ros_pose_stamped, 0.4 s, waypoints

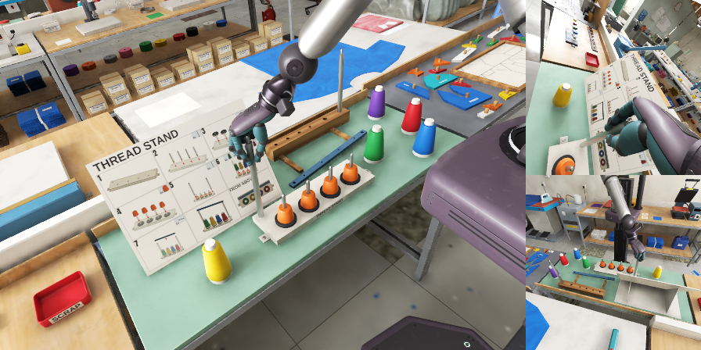R 475 310 222, -1 2 -100, 49 87 2, 5, tips 12 35 124, 24 51 125, 6 60 125, -10 43 56, -22 42 51. Base. Camera -110 528 690, 71 -29 -64, -46 -88 -11
pose: {position: {x: 0.4750, y: 0.3104, z: 0.2219}, orientation: {x: -0.253, y: -0.967, z: -0.010, w: 0.008}}
gripper: {position: 0.0053}
thumb: {thumb_x: 0.0120, thumb_y: 0.0352, thumb_z: 0.1242}
index: {index_x: 0.0237, index_y: 0.0514, index_z: 0.1251}
middle: {middle_x: 0.0058, middle_y: 0.0595, middle_z: 0.1248}
ring: {ring_x: -0.0101, ring_y: 0.0432, ring_z: 0.0558}
little: {little_x: -0.0220, little_y: 0.0419, little_z: 0.0510}
base: {forward: 0.0000, left: 0.0000, turn_left: 0.000}

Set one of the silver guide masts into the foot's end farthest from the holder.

pose: {position: {x: 0.4762, y: 0.3120, z: 0.2206}, orientation: {x: -0.497, y: -0.867, z: -0.011, w: 0.001}}
gripper: {position: 0.0000}
thumb: {thumb_x: 0.0162, thumb_y: 0.0487, thumb_z: 0.1202}
index: {index_x: 0.0221, index_y: 0.0468, index_z: 0.1233}
middle: {middle_x: 0.0057, middle_y: 0.0518, middle_z: 0.1218}
ring: {ring_x: -0.0104, ring_y: 0.0427, ring_z: 0.0559}
little: {little_x: -0.0216, little_y: 0.0419, little_z: 0.0510}
base: {forward: -0.0001, left: 0.0001, turn_left: 0.000}
